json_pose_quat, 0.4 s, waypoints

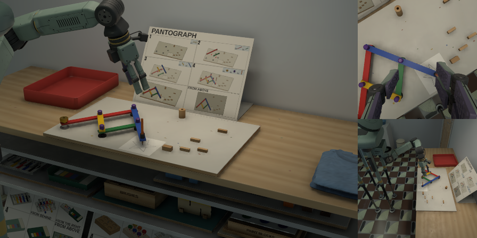R 654 -251 202, 29 -17 -94, -59 -81 -4, 60. Base. Camera -768 -976 753, 85 35 -39, 38 -92 0
{"arm": {"position": [0.654, -0.251, 0.202], "rotation": [0.035, 0.936, -0.309, 0.164], "gripper": 0.060}, "base": [0.000, 0.000, 0.000]}

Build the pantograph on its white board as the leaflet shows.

{"done": true}
